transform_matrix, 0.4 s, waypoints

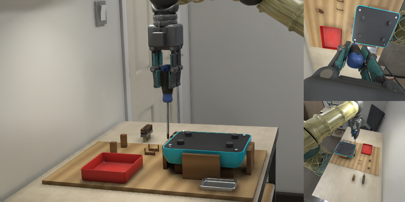R 688 99 1123, 0 1 -100, -98 21 0, 31. Base. Camera 394 1362 1339, 25 -95 -20, -97 -25 -4
matrix: -0.205 -0.979 0.004 0.688 -0.979 0.205 0.005 0.099 -0.006 -0.003 -1.000 1.123; gripper: 0.031
base: 0.000 0.000 0.000

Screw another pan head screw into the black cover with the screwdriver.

matrix: 0.621 -0.784 -0.002 0.688 -0.784 -0.621 0.002 0.099 -0.003 0.000 -1.000 1.125; gripper: 0.000
